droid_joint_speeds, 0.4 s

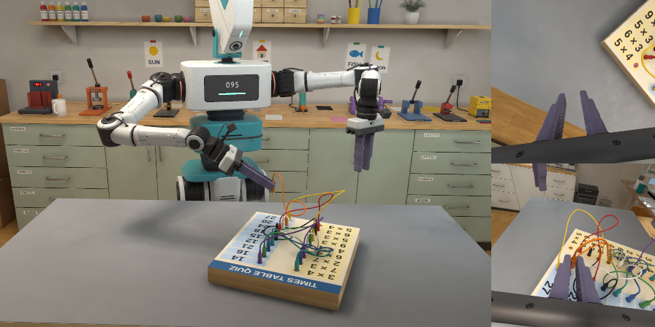R joints 65 40 -75 101 -92 37 -21, 521 28 182, 27 80 -54, 95 -32 0, 11. L joints 105 60 -103 93 -83 89 52, 481 358 201, 0 0 -100, 34 -94 0, 28. Torso joints 376. Base. Camera 1744 -385 660, -92 25 -30, 26 97 1

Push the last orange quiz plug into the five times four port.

[0.08, -0.49, -0.04, -0.41, -0.12, 0.01, 0.11, 1.00, 0.00, 0.00, 0.00, 0.01, 0.00, 0.00, 0.01, 0.78, 0.000, 0.000, 0.000, 0.000]
